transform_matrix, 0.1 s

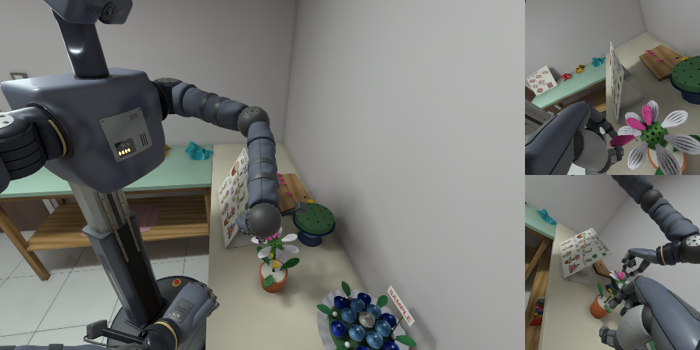R 441 -181 252, 0 42 -91, 0 91 42, 18, tips 15 24 124, 15 70 125, 6 44 74, -10 40 66, -22 39 59. L 487 50 275, 5 15 -99, 71 -70 -7, 4, tips 16 -33 124, 15 -61 125, 6 -43 70, -10 -41 63, -22 -40 56. Base. Camera 664 -408 802, -30 79 -53, 92 38 5
right matrix: -1.000 -0.001 0.001 0.441 0.000 0.906 0.424 -0.181 -0.001 0.424 -0.906 0.252; gripper: 0.018; thumb: 0.015 0.024 0.124; index: 0.015 0.070 0.125; middle: 0.006 0.044 0.074; ring: -0.010 0.040 0.066; little: -0.022 0.039 0.059
left matrix: 0.700 0.712 0.051 0.487 0.700 -0.699 0.147 0.050 0.141 -0.067 -0.988 0.275; gripper: 0.004; thumb: 0.016 -0.033 0.124; index: 0.015 -0.061 0.125; middle: 0.006 -0.043 0.070; ring: -0.010 -0.041 0.063; little: -0.022 -0.040 0.056
base: 0.000 0.000 0.000

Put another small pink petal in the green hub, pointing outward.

right matrix: -1.000 -0.001 0.001 0.441 0.000 0.906 0.424 -0.181 -0.001 0.424 -0.906 0.251; gripper: 0.017; ring: -0.010 0.040 0.065
left matrix: 0.699 0.713 0.051 0.489 0.701 -0.698 0.147 0.053 0.140 -0.067 -0.988 0.273; gripper: 0.001; thumb: 0.015 -0.035 0.124; index: 0.016 -0.058 0.125; middle: 0.006 -0.043 0.071; little: -0.021 -0.040 0.057
base: 0.000 0.000 -0.001
